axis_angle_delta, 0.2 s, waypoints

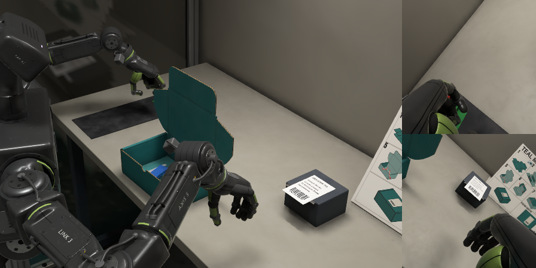R 444 -243 153, -1 0 -100, 91 43 -1, 37, tips 15 21 124, 21 73 125, 4 73 125, -13 73 122, -27 75 109. L 404 504 84, 0 -1 -100, -100 10 0, 17, tips 17 -24 106, 17 -70 108, 7 -44 74, -10 -40 66, -21 -39 59. Base. Camera 121 -1222 960, 22 83 -50, 97 -26 1

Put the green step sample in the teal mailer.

right position: 0.0 0.0 0.0; rotation: -0.16 -0.41 -0.90 0.2; gripper: 3.6; thumb: 0.0 -0.1 0.0; index: 0.0 0.0 0.0; middle: 0.1 0.0 0.0; ring: 0.0 0.0 0.0; little: 0.0 0.0 0.0
left position: 3.2 4.3 -1.0; rotation: 0.07 -0.01 1.00 14.3; gripper: 1.7; thumb: -0.1 0.0 0.0; index: 0.0 0.0 0.0; middle: 0.0 0.0 -0.1; ring: 0.0 0.0 0.0; little: 0.0 0.0 0.0
base: 0.0 0.0 0.0
